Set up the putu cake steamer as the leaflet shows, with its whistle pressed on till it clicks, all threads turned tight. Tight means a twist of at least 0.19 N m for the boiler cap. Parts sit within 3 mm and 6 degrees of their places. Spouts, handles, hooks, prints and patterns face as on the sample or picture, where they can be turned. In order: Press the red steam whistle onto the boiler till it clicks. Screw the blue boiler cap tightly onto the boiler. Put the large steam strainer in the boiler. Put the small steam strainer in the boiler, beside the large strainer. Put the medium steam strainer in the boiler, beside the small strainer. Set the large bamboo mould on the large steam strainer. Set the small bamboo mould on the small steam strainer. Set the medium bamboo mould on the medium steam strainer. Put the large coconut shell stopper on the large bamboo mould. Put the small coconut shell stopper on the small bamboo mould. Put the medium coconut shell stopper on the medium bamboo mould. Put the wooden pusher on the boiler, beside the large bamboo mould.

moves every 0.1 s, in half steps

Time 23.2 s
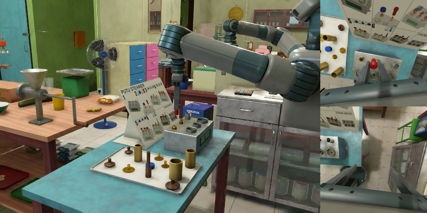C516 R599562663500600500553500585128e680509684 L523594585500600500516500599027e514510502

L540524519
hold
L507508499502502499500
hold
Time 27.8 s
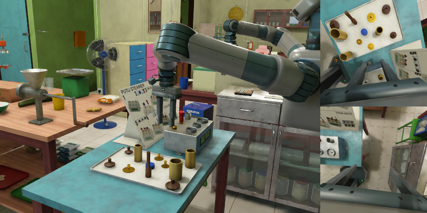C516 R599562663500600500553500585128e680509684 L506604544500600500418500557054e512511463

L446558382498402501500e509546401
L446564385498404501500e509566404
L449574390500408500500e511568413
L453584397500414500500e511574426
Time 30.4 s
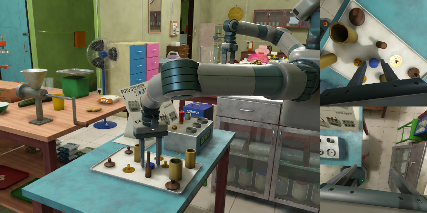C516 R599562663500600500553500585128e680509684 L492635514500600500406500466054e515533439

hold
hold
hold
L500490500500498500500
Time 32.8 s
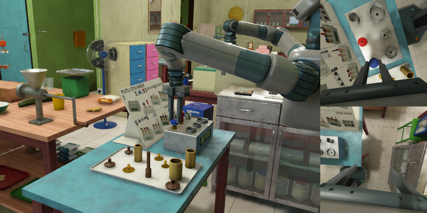C516 R599562663500600500553500585128e680509684 L519606569500600500576500435035e512509489

hold
L500498497500500500500
hold
hold
L502504499
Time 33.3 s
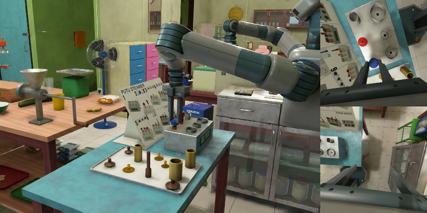C516 R599562663500600500553500585128e680509684 L519606569500600500576500435035e511509489

L502512499
L500522500
L499528498500506500500
L500522497500544500500
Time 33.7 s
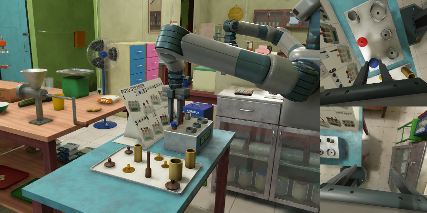C516 R599562663500600500553500585128e680509684 L519609569500600500576500435035e511511490

L500514497500586500500
L500510497500618500500e494524499
L500506500500632500500e494522499
L500506500500638500500
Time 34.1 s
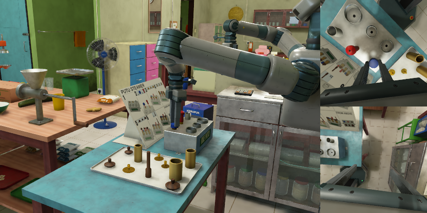C516 R599562663500600500553500585128e680509684 L519610569500600499530499405035e510514489

L500506500502640499500
L500506500502640499500e494524499
L500506500502640499500
L500506500500640500500
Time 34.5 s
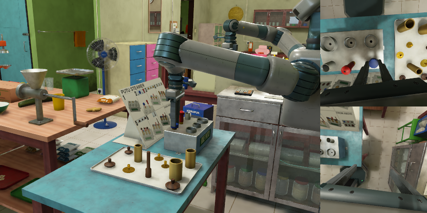C516 R599562663500600500553500585128e680509684 L519610568500600499454500411035e509517488

L500506500500640500500
L500506500502642499500e496520498
L500506500502642499500
L500506500502640499500
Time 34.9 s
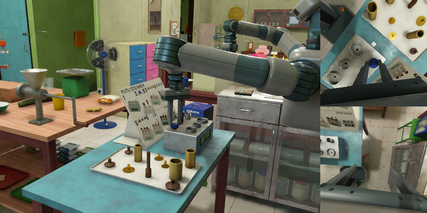C516 R599562663500600500553500585128e680509684 L519610568500600499404500471035e509520488

L500506500502640499500
L501506502502640499500e496520498
L501506502502640499500
L501506502502640499500
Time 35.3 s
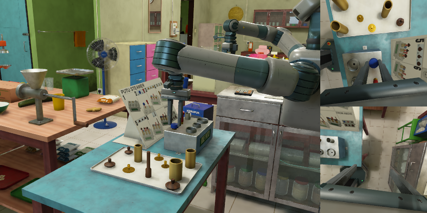C516 R599562663500600500553500585128e680509684 L519610568499600500408500539035e508522487

L501506502500640497500e497516500
L501506502499642498500
L503506500499642498500
L503504500499642498500
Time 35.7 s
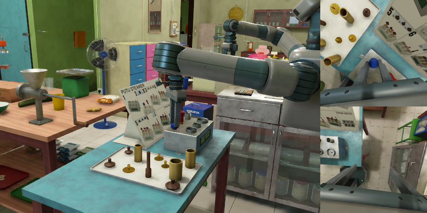C516 R599562663500600500553500585128e680509684 L519610568500600500472500596035e508524486

L502504499499640498500e497516500
L502504499499640498500
L502504499500640500500
L502504499500640500500e498512501
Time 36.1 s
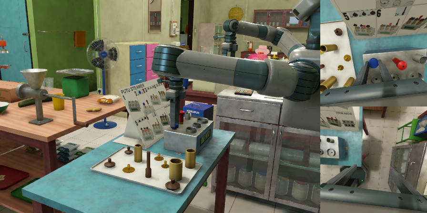C516 R599562663500600500553500585128e680509684 L519611569500600500549500587035e508526486

L502504499500640500500
L502504499500640500500
L502504499500634500500e499510506
L502504499500598500500
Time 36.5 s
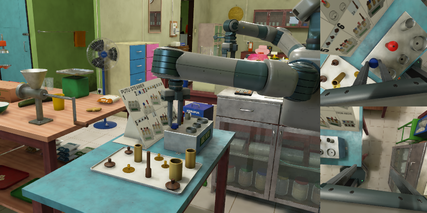C516 R599562663500600500553500585128e680509684 L519611569500600500593500536035e507528486

hold
hold
hold
hold
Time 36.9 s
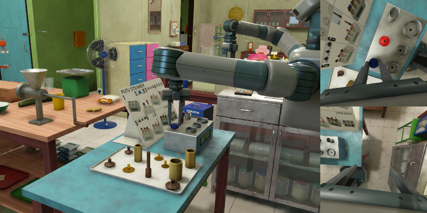C516 R599562663500600500553500585128e680509684 L519611569500600500600500504035e507528486

hold
L502504499500502500515
hold
L502502499500500500500
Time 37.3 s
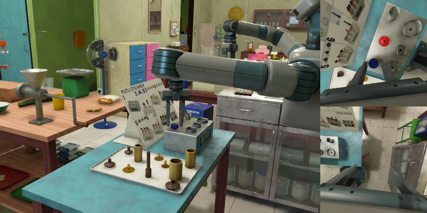C516 R599562663500600500553500585128e680509684 L519611569500600500600500503050e507528486

hold
L500496497500474500500
L500498497500432500500
L500498497500392500500
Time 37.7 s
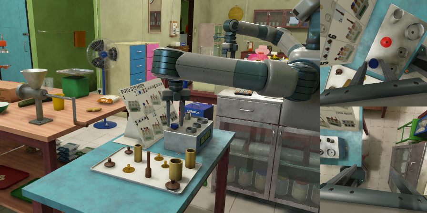C516 R599562663500600500553500585128e680509684 L519611569500600500599500511050e507528486

L502500499500368500500e501492504
L502500499500360500500
L502498499500356500500
L500498497500356500500
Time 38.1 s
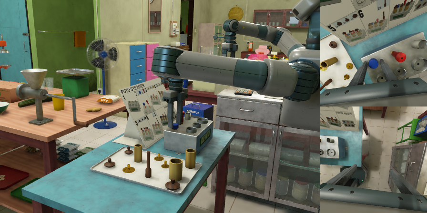C516 R599562663500600500553500585128e680509684 L519612569500600500559500580050e507527486

L500498497500354500500e502490506
L500498497500354500500
L502498499500354500500
L500498497500356500500
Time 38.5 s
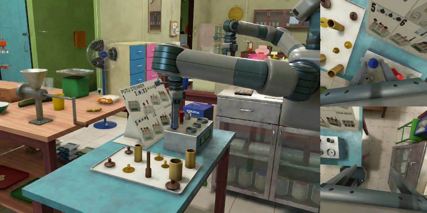C516 R599562663500600500553500585128e680509684 L519611569500600500481501598050e508525487

L500500497501356502500e502490506
L500500497501356502500
L502498499500356500500
L500498497500354500500e503486508
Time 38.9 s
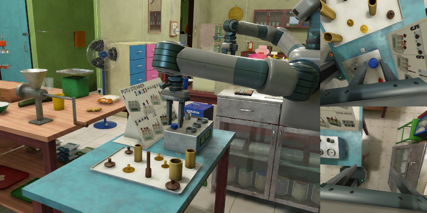C516 R599562663500600500553500585128e680509684 L519612569500600500415500553050e508523487

L500498497500354500500
L500498497500354500500
L502500499500356500500
L502498499500356500500e503486508
